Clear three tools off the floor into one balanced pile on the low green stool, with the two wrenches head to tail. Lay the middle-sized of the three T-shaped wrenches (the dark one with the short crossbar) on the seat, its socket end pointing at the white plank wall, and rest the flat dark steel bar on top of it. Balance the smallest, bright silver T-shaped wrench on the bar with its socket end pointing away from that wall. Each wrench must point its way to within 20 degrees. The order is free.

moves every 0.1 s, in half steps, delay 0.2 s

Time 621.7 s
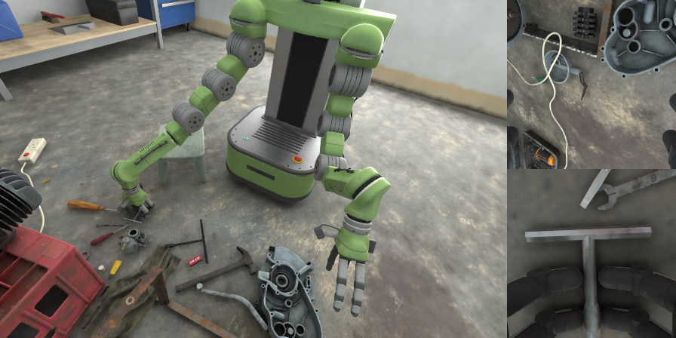C544 R400726404500600500402500522010t518486631i518513631m482514631r482486631e451628449 L570645306493585447524553581126t518574647i518426647m482426647r482574647e582636401

Rt500500499i500499499m500498499r500502499
Rt500501499i500497498m500494498r500506498
Rt500503497i500494496m500491496r500509496
Rt500505497i500492495m500490495r500510495
Rm500491496
Rt500504498i500493496r500509496
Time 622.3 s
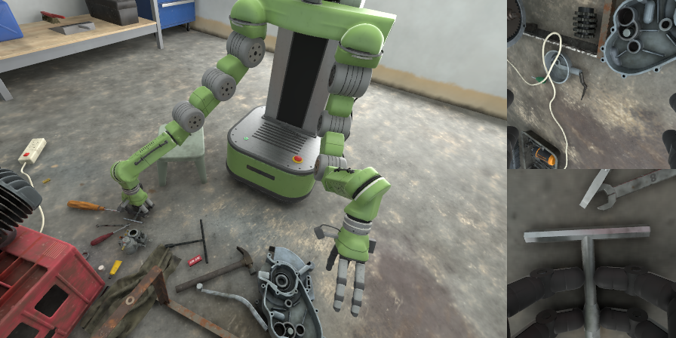C544 R400727404500600500402500522005t518488630i518509630m482513630r482487630e451628449 L570645306493585447524553581126t518574647i518426647m482426647r482574647e582636401

Ri500494497
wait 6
R502496501e502498501 L500494500
R502484501e502486501 L500484500e500486500
R500468500e500470500 L499470502e500470500
R498452499e503466503 L501456502e501460498
R500444500e509472507 L502448501e499456496
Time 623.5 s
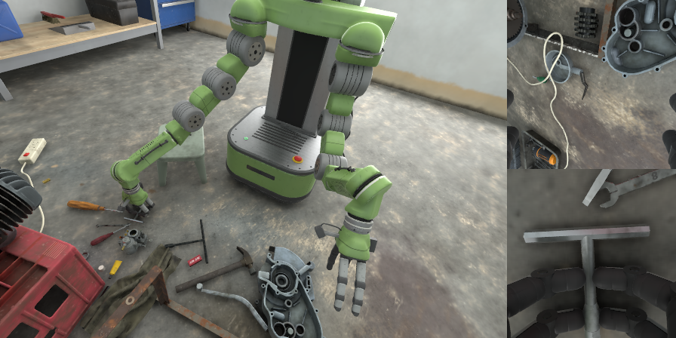C544 R400725405500600500402500522004t518489630i518509630m482512630r482487630e451627450 L570643306493585447524553581126t518574647i518426647m482426647r482574647e582635401

R502448501e509468507 L500450500e499456496
R502454501e502458501 L500456500e500458500
R500456500e499454498 L500458500e500458500
R499456502e499458498 L502458501e500458500
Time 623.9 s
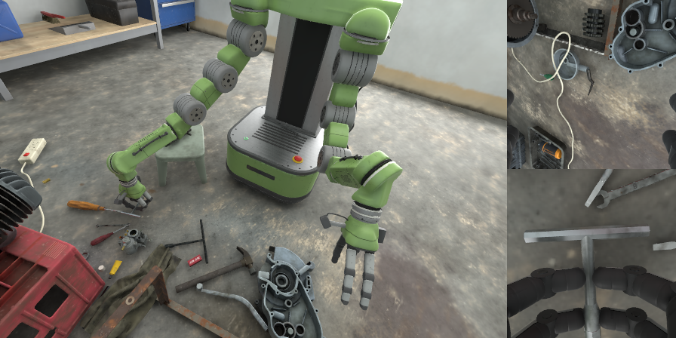C544 R400714405500600500402500522004t518489630i518509630m482512630r482487630e453620451 L570632306493585447524553581126t518574647i518426647m482426647r482574647e582626400

R499456502e500458500 L499460502e500460500
R502456501e499456498 L499458502e500460500
R502458501e497452495 L500460500e500460500
R500468500e489440488 L502470501e501462504
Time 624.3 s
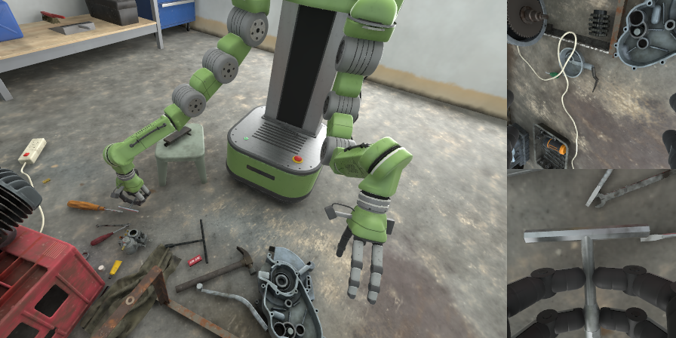C544 R400705405500600500402500522004t518489630i518509630m482512630r482487630e453611451 L569623306493585447524553581126t518574647i518426647m482426647r482574647e582617400

R500484500e489460488 L502484501
Re497488495
hold
hold
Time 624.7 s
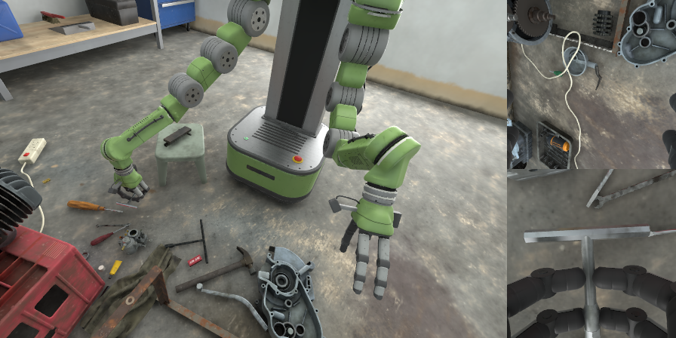C544 R400700405500600500402500522004t518489630i518509630m482512630r482487630e451601449 L570618306493585447524553581126t518574647i518426647m482426647r482574647e582609401

hold
R499472504496500505500
R498446506493502509500
R497426518485504515500
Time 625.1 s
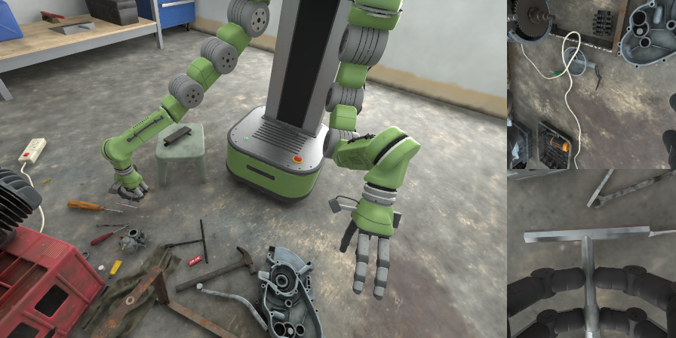C544 R399698404499600499402499522004t518489630i518509630m482512630r482487630e454605452 L570618306493585447524553582126t518574647i518426647m482426647r482574647e582610401

R492410527479504523500
R490408541477506529500
R485408552476506533500
R484416562478506533500
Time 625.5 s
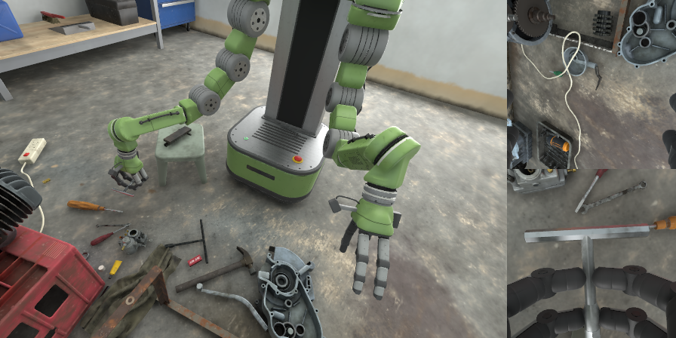C544 R398683408486598488404489525004t518489630i518508630m482512630r482487630e465616463 L570618306493585447524553581126t518574647i518426647m482426647r482574647e582610401

R484424570481508530500
R486432579487508523500
R491438585495508517500
R498444589501510511500
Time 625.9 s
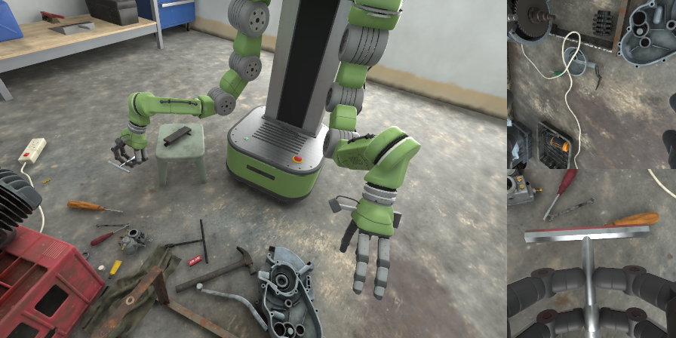C544 R395666422463590475410472533004t518489630i518508630m482512630r482487630e479623478 L570618306493585447524553581126t518574647i518426647m482426647r482574647e582610401

R505452593505510504500e526506526
R514460596508508500500e526504524
R525468594509508498500e533502524
R536474593509508496500e537498523
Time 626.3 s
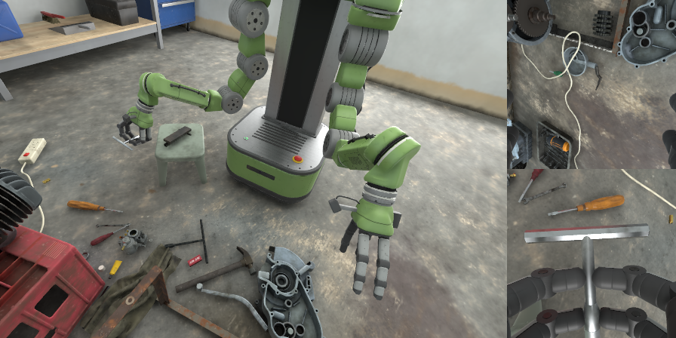C544 R395655441456587478414466538004t518489630i518508630m482512630r482487630e487625486 L570618306493585447524553581126t518574647i518426647m482426647r482574647e582610401

R545482592508510494500e540500520
R552490588510508486500
R558496583511508476500
R566506577511508470500
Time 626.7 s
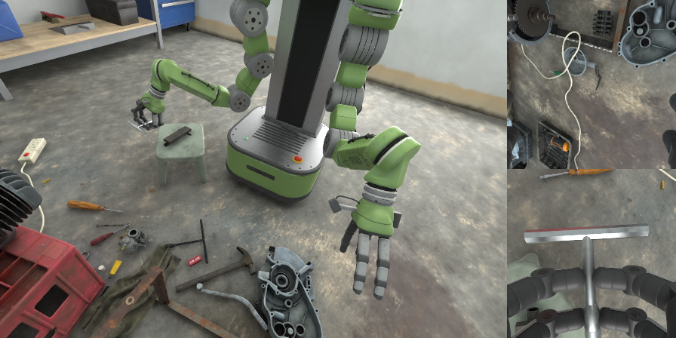C544 R404650461458590486415467541004t518489630i518508630m482512630r482487630e496625491 L570618306493585447524553581126t518574647i518426647m482426647r482574647e582609401

R569516572508506465500
R569530563505506466500
R567544556503506468500
R553558542501506473500
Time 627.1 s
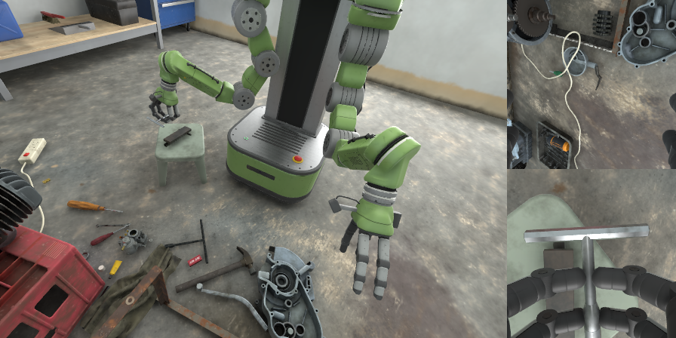C544 R418652477478597492412483544004t518489630i518508630m482512630r482487630e501622493 L570618306493585447524553581126t518574647i518426647m482426647r482574647e582610401

R534566526499504481500
R519560514499502487500
R507548504
R502530501
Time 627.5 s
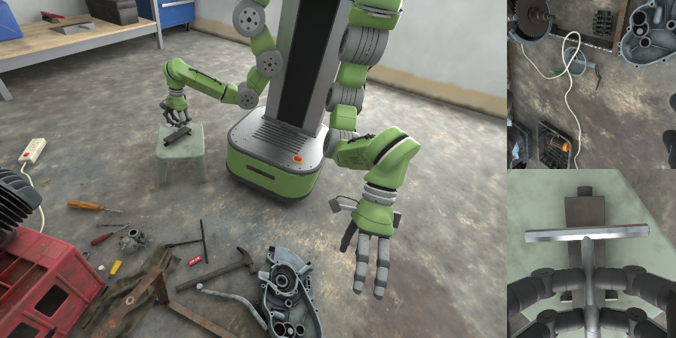C544 R429666485496600493412499547004t518489630i518508630m482512630r482487630e506622493 L570618306493585447524553581126t518574647i518426647m482426647r482574647e582610401

hold
hold
R500504500500502500500
R498512499500504500500
